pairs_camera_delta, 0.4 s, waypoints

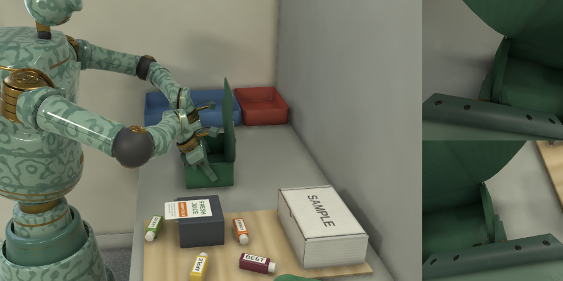R 5 108 1373, 52 75 40, 9 42 -90, 9. L -16 29 1578, 42 81 41, 9 42 -90, 9. Base. Camera 714, -1 -91 -42

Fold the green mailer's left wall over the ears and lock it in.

R: position x=+0 y=+2 z=+0 rotation rx=-0.2 ry=-0.2 rz=+0.9 grip=-9 | L: position x=+3 y=+11 z=+6 rotation rx=+0.6 ry=+2.4 rz=-5.2 grip=-1 | base forward=+0 left=+0 turn_left=+0.0
